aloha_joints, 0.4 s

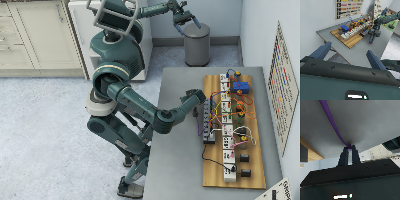R joints 75 37 -99 98 -58 52 -76, 374 -14 24, -33 65 -68, -89 -46 0, 12. L joints -44 68 55 110 -46 63 -61, 391 377 224, 53 -76 -39, -82 -57 1, 110. Torso joints 309. Base. Camera 474 -1379 1293, -16 72 -67, 99 12 -11
[-0.772, 1.186, 0.952, 1.917, -0.808, 1.108, -1.065, 1.00, 1.304, 0.643, -1.726, 1.707, -1.005, 0.913, -1.327, 0.11, 0.309, 0.000, 0.000, 0.000]

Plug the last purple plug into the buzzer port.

[-0.772, 1.187, 0.953, 1.918, -0.809, 1.108, -1.064, 1.00, 1.574, 0.647, -1.762, 1.794, -1.101, 1.042, -1.230, 0.00, 0.309, 0.000, 0.000, 0.000]
